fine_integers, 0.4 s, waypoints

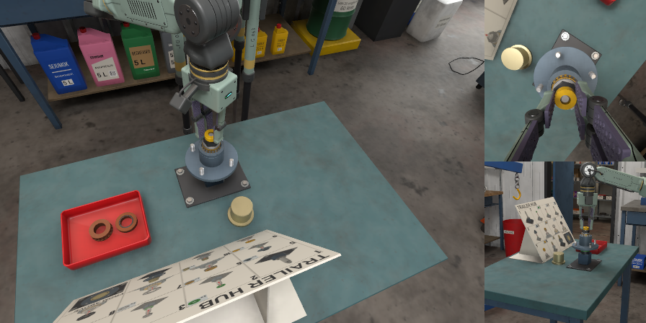R 704 -63 189, 1 0 -100, -72 -70 -1, 25. Base. Camera 1107 -88 642, -57 14 -81, 15 99 7
70368,-6289,18892,-28905,12176,-70,2530,0,0,0

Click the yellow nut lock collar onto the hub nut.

70388,-6280,17410,-28930,12182,-1,1536,-26,13,1
